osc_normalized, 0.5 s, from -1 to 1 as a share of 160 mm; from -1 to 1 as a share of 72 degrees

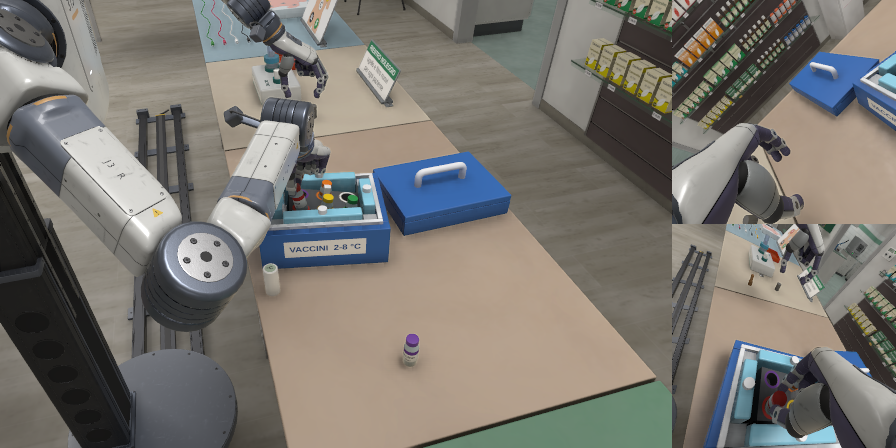R 434 -78 151, -11 5 -99, 54 84 -2, 8, tips 15 30 124, 16 61 126, 7 45 63, -10 43 56, -22 42 51. L 519 233 193, 0 0 -100, -98 19 0, 52, tips 15 -13 125, 24 -80 125, 6 -80 125, -10 -40 66, -21 -39 59. Base. Camera 295 -889 728, 20 75 -64, 96 -27 -1

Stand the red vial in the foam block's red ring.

[0.005, 0.010, -0.063, 0.008, 0.121, 0.002, 1.00, 0.000, 0.000, 0.000, 0.000, 0.000, 0.000, 0.000, 0.000, 0.000, 0.000, 0.000, 0.000, 0.000, 0.000, 0.000, 0.000, 0.000, 0.000, 0.000, 0.000, 0.000, -0.08, 0.000, 0.000, 0.000, 0.000, 0.000, 0.000, 0.000, 0.000, 0.000, 0.000, 0.000, 0.000, 0.000, 0.000, 0.000, 0.000, 0.000, 0.000]
